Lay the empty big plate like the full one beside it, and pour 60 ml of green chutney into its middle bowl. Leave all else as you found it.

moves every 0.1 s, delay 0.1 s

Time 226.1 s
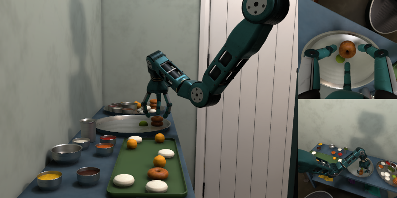C509 R510563575500600500486500401064t500460653i535520653m465520653e549534514

R499488462499494500500
R499493450500491500500
R499498443500489499500
R498500443500488499500
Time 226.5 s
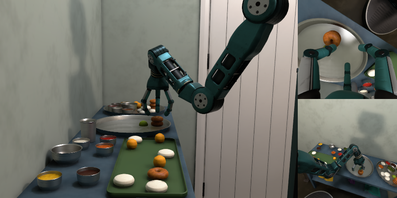C509 R509559558499600501497501400066t500459653i536521653m464521653e550538507

R498501443499488500500
R498501443499487500500
R499501443499485500500
R499500443499484499500
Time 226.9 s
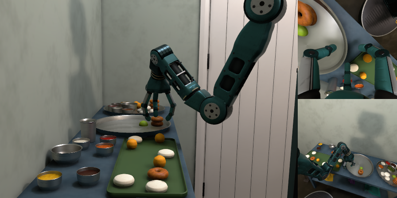C509 R508559535500600501515501401066t500459653i536521653m464521653e555543494

R498500443499483500500
R498500443499483500500
R498501444499482500500
R498501444499481500500
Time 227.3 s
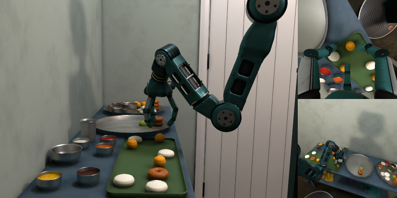C509 R508559511500600501539501408066t500459653i536521653m464521653e560547484

R498500445499480500500
R498500447499480500500
R498500449499481500500
R498500449499481500500
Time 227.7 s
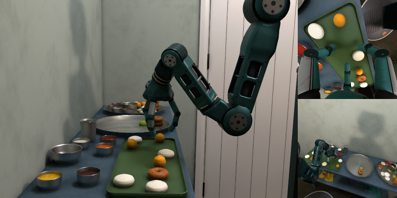C509 R507559488500600501563501422066t500459653i536521653m464521653e565548477

R498500449499481500500
R498500449499480500500
R498500448499480500500
R498500447499481500500
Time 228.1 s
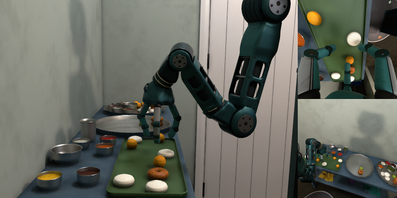C509 R507559467500600500582501443066t500459653i536521653m464521653e566548472

R498501446500481500500
R497501446500481500500
R498503450499484500500
R499505458499487500500
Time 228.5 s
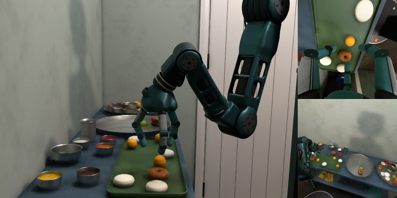C509 R506559445500600501595501467066t500459653i536521653m464521653e564547465

R499509475499492500500
R499510490
R500508498
R500504499499500500500
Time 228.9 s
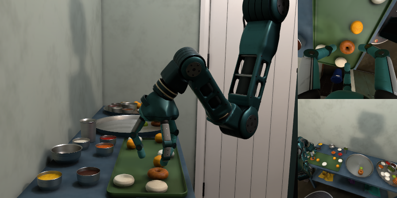C509 R506563435500600501597500477066t500459653i536521653m464521653e564546462

hold
hold
hold
R500505501
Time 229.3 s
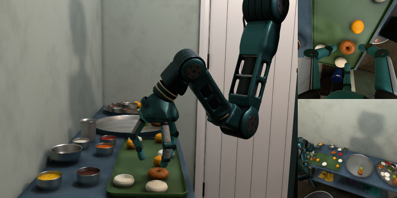C509 R506563435500600500597500477066t500459653i536521653m464521653e564547463

R500512501
R500518500
R500519499
R500517499
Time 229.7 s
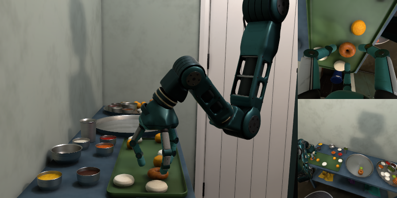C509 R506569435500600500597500477066t500459653i536521653m464521653e566547464

R500512500
hold
hold
R500500500
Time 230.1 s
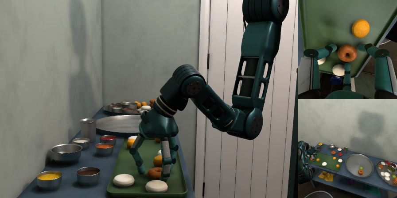C509 R506573435500600500597500477066t500459653i536521653m464521653e568548466

hold
Rt500503500i497498500m503498500
Rt500505500i495497500m505497500
Rt500506500
Rt500506500i495497500m505497500
Rt500506500i495497500m505497500
Rt500506500i495497500
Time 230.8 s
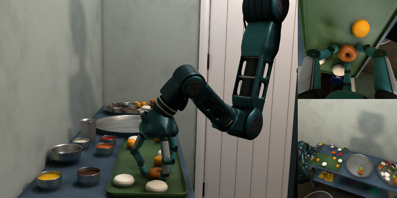C509 R506573435500600500597500477054t500465653i531518653m469518653e568548466

Rt500501499i498499499m501499499
Rt500504498i494497498m506497498
Rt500506498i492495497m508495497
hold
R500499500m507496498
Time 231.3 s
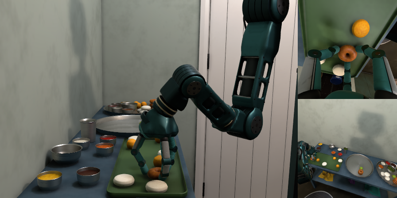C509 R506573435500600500597500477048t500468652i528516653m472516652e568548466

R500496500
R500491500
R500483503
R500476507
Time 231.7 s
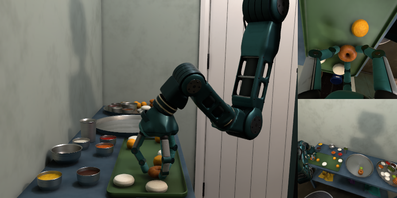C509 R506571435500600500597500477048t500468652i528516653m472516652e568548465

R500473515500503500500
R500474525500505500500
R501479535500507500500
R501484542501509499500
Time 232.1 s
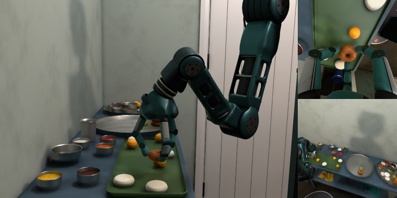C509 R506561441499600500596500473048t500468652i528516653m472516652e564547465

R502489549501512499500
R501493554500514500500
R502497558500516500500
R502499559501517500500
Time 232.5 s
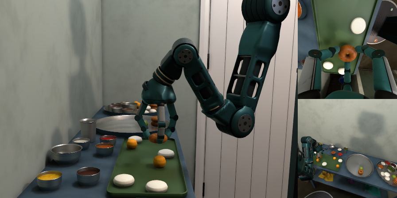C509 R506556461500600499591500458048t500468652i528516653m472516652e563547470

R502500559501518500500
R501500558501519500500
R502500558501520499500
R501500559501520499500
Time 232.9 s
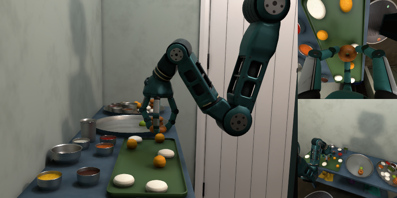C509 R507555485500600499577500436048t500468652i528516653m472516652e564548477

R501500559501520500500
R501500558501520500500
R501500558501520500500
R501500559501520500500
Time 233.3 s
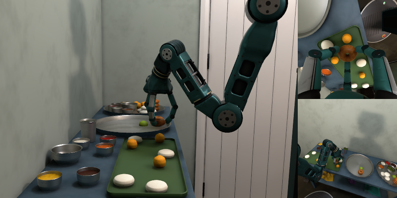C509 R508555509500600499556499417048t500468652i528516653m472516652e560547484

R501500559501519500500
R501500559502519500500
R501500559502518500500
R501500559501518500500
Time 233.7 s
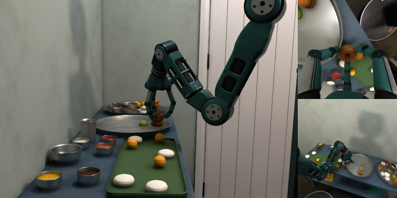C509 R509555534500600499530499405048t500468652i528516653m472516652e555544494

R501501559501518500500
R500502558501518500500
R500505556501517500500
R501507552501516500500
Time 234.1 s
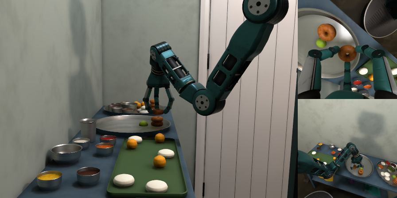C509 R510556558500600499505499400048t500468652i528516653m472516652e550538507

R500511539501512500500
R499513524501508500500
R499513511
R499510503
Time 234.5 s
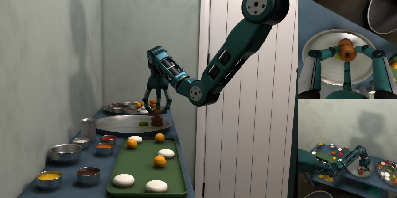C509 R510560575501600499487499401048t500468652i528516653m472516652e548533515

hold
hold
hold
hold
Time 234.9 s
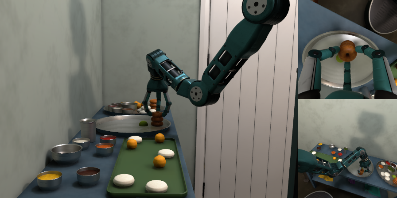C509 R510563576500600500486500401048t500468652i528516653m472516652e548533515

Rt500504499i495497499m505497499
R500499500t500501500i498499500m502499500
Rt500499500i501500500m499500500
R500498500t500499500i501501500m499501500
Rt500498500i502501500m498501500
